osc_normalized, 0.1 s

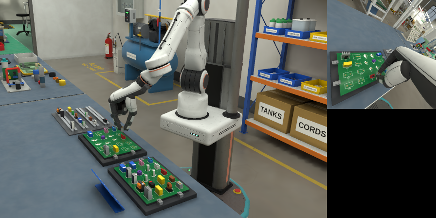R 508 -31 73, 0 -4 -100, 44 -90 3, 0, tips 21 50 176, 23 77 179, 9 64 89, -15 61 79, -31 59 72. Base. Camera 1355 882 605, -72 -60 -35, -64 76 3

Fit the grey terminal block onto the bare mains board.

[0.046, 0.127, -0.003, 0.002, -0.004, 0.227, 1.00, 0.000, 0.000, 0.000, 0.000, 0.000, 0.000, 0.000, 0.000, 0.000, 0.000, 0.000, 0.000, 0.000, 0.000, 0.000, 0.000, 0.000, 0.000]
